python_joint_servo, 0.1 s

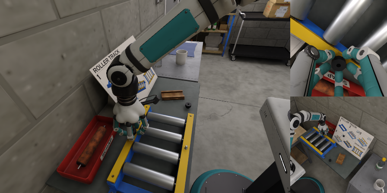R joints -12 32 97 0 51 -63, 608 122 83, 0 0 -100, 26 97 0, 34, tips 0 -25 146, 24 -8 147, 14 20 147, -15 21 147, -24 -8 147. Torso joints 730. Base. Camera 425 426 527, 29 -72 -63, -94 -34 -5
arm.servo_j([-0.217, 0.551, 1.693, 0.003, 0.894, -1.091])
arm.gripper.move(0.034)
arm.move_thumb(0.000, -0.025, 0.146)
arm.move_index(0.024, -0.008, 0.147)
arm.move_middle(0.014, 0.020, 0.147)
arm.move_ring(-0.015, 0.021, 0.147)
arm.move_little(-0.024, -0.008, 0.147)
torso.move(0.730)
base.move(0.000, 0.000, 0.000)

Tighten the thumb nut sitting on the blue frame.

arm.servo_j([-0.218, 0.554, 1.690, 0.002, 0.897, -1.543])
arm.move_thumb(0.000, -0.024, 0.146)
arm.move_index(0.024, -0.007, 0.147)
arm.move_ring(-0.015, 0.020, 0.147)
arm.move_little(-0.023, -0.008, 0.147)
